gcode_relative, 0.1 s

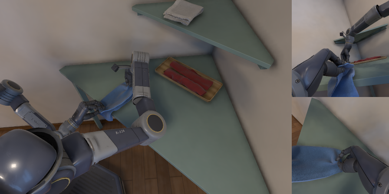R 587 -88 56, -25 -5 -97, 67 72 -20, 0, tips 15 49 122, 25 62 125, 4 40 121, -10 43 56, -22 42 51. L 406 -33 58, 77 -49 -41, -52 -11 -85, 0, tips 15 -38 126, 24 -50 126, 6 -51 126, -10 -43 56, -22 -42 51. Base. Camera 99 -464 776, 51 30 -81, 45 -89 -5

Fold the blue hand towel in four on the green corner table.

T1 G91 G1 X-0.2 Y0.2 Z-1.4 A0.0 B0.0 C0.0 S0.5
T2 G91 G1 X-0.1 Y0.2 Z-1.2 A0.4 B-0.6 C0.2 S0.6
